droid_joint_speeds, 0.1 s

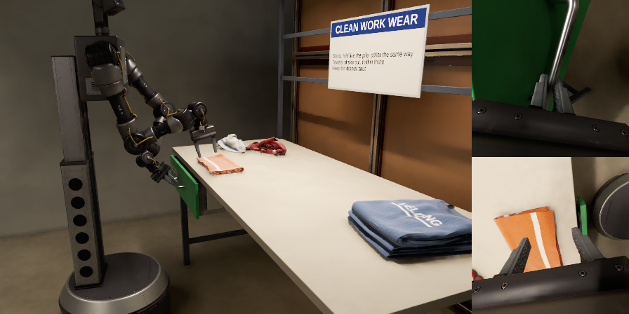R joints 11 -8 -4 108 -18 -109 -79, 495 -164 928, 20 4 -98, -97 -17 -20, 70. L joints 43 6 -145 82 5 -85 57, 339 136 698, 71 12 -69, -68 -12 -72, 12. Torso joints 883. Base. Camera 295 -1889 1340, 19 95 -24, 98 -19 -1

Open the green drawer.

[0.00, 0.00, 0.00, 0.00, 0.00, 0.00, 0.00, 0.37, -0.14, -0.11, -0.12, 0.07, 0.06, -0.25, 0.07, 1.00, 0.000, 0.000, 0.000, 0.00]
